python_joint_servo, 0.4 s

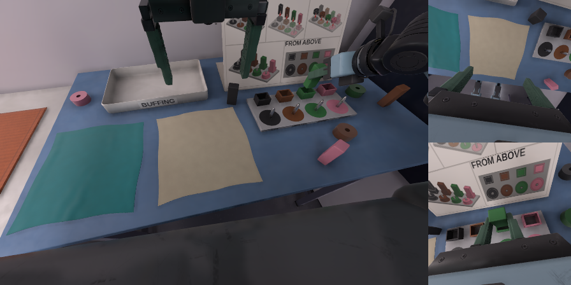R joints 114 76 -75 118 63 -62 43, 580 -374 95, 71 6 -70, 8 -100 -1, 31. L joints 152 8 -86 87 119 -98 83, 431 -29 225, 0 0 -100, 0 -100 0, 110. Torso joints 326. Base. Camera 209 -10 363, 54 -7 -84, -14 -99 0
right.servo_j([1.995, 1.324, -1.301, 2.060, 1.094, -1.085, 0.756])
right.gripper.move(0.031)
left.servo_j([2.651, 0.136, -1.505, 1.526, 2.077, -1.716, 1.446])
left.gripper.move(0.110)
torso.move(0.326)
base.move(0.000, 0.000, 0.000)

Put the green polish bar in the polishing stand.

right.servo_j([1.962, 1.338, -1.312, 2.076, 1.060, -1.054, 0.777])
right.gripper.move(0.000)
